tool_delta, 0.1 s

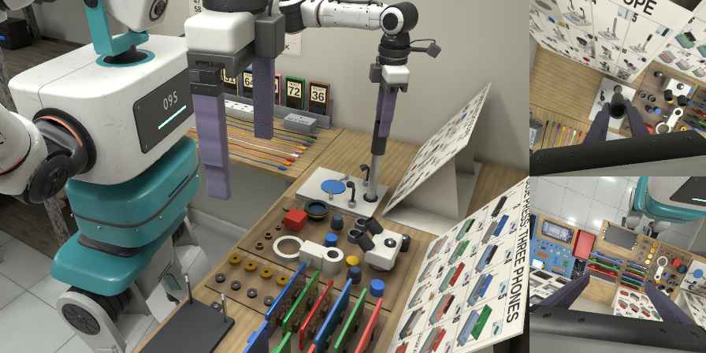R -29 247 420, 0 100 0, 33 0 94, 128. L 282 468 917, 0 100 0, -1 0 -100, 35. Base. Camera 1503, -1 55 83, 100 2 0

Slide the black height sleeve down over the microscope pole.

L500500523500500500487 B500500500
